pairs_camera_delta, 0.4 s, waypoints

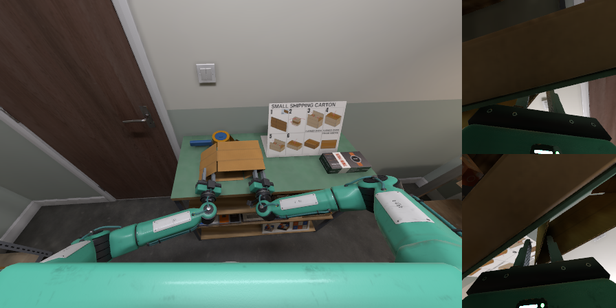R 138 80 779, -4 -75 66, -90 -26 -35, 33. L -111 88 769, -8 -74 66, -90 -24 -37, 33. Base. Head 0 48. Camera 691, 0 -67 -75

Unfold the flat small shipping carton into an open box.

R: position x=-10 y=-36 z=+20 rotation rx=-0.2 ry=+0.0 rz=+0.0 grip=-29 | L: position x=-11 y=-35 z=+21 rotation rx=-0.1 ry=+0.3 rz=+0.4 grip=-28 | base forward=+0 left=+0 turn_left=+0.0
